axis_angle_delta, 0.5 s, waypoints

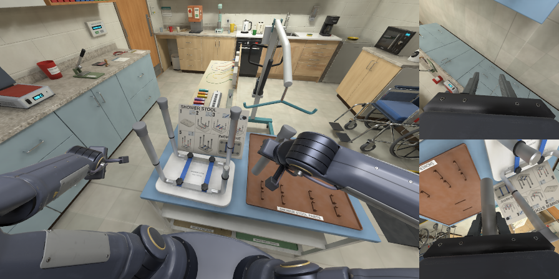R 396 -133 333, 61 7 -79, 23 94 26, 30. L 309 502 241, 40 50 -77, -82 -17 -54, 45. Base. Camera 51 14 728, 69 12 -71, 18 -98 0

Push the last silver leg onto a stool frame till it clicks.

right position: -3.3 14.1 4.7; rotation: -0.56 -0.54 0.63 28.1; gripper: 0.0
left position: 0.0 0.1 -0.1; rotation: -0.94 0.31 -0.13 0.1
base: 0.0 0.0 0.0
